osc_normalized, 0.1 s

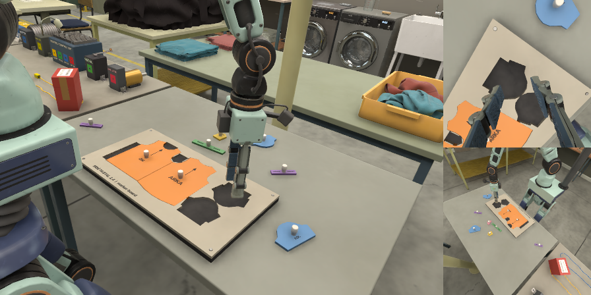R 369 -230 68, -2 2 -100, -65 -76 0, 50. Base. Camera -113 -548 498, 68 51 -52, 63 -77 7

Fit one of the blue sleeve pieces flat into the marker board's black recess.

[0.016, -0.101, -0.001, -0.004, -0.003, 0.108, 0.28, 0.000, 0.000, 0.000]
